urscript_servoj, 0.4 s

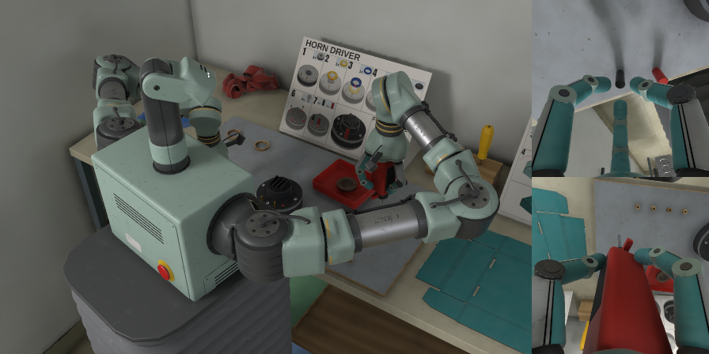R joints 91 39 -72 112 -131 134 129, 449 -175 1054, 0 2 -100, 26 96 2, 39, tips 0 -26 144, 27 11 145, -24 12 145. L joints 80 65 -99 140 -137 99 -27, 317 275 871, 0 0 -100, 29 -96 0, 27, tips 0 21 147, 18 -11 147, -18 -11 147. Torso joints 368. Base. Camera -456 -784 1986, 51 57 -64, 71 -70 -5
servoj([1.5924, 0.6865, -1.2605, 1.9496, -2.2942, 2.3344, 2.2596]) # right
rq_move(185) # right
set_thumb([0.000, -0.026, 0.144]) # right
set_index([0.027, 0.011, 0.145]) # right
set_middle([-0.024, 0.012, 0.145]) # right
servoj([1.3961, 1.1283, -1.7195, 2.4404, -2.3911, 1.7226, -0.4704]) # left
rq_move(207) # left
set_thumb([0.000, 0.021, 0.147]) # left
set_index([0.018, -0.011, 0.147]) # left
set_middle([-0.018, -0.011, 0.147]) # left
set_torso([0.368])
set_base([0.000, 0.000, 0.0000])

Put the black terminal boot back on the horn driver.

servoj([1.5947, 0.6859, -1.2606, 1.9493, -2.2935, 2.3357, 2.2588]) # right
rq_move(212) # right
set_thumb([0.000, -0.003, 0.133]) # right
set_index([-0.006, -0.006, 0.125]) # right
set_middle([0.010, -0.003, 0.123]) # right
servoj([1.3304, 1.1168, -1.7451, 2.4083, -2.4475, 1.6702, -0.4603]) # left
rq_move(206) # left
set_thumb([0.000, 0.022, 0.146]) # left
set_index([0.019, -0.011, 0.147]) # left
set_middle([-0.019, -0.011, 0.147]) # left
set_base([0.000, 0.000, -0.0002])
